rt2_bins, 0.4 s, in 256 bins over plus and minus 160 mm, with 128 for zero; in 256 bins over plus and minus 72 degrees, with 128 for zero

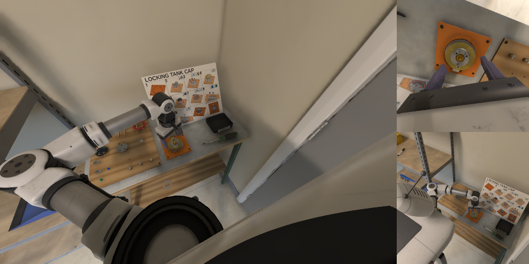R 656 -76 861, 0 0 -100, -50 87 0, 80. Base. Camera 240 -32 1387, 59 -27 -76, -41 -91 0

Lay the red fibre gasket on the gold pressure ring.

0 164 181 137 128 128 130 70 128 128 128
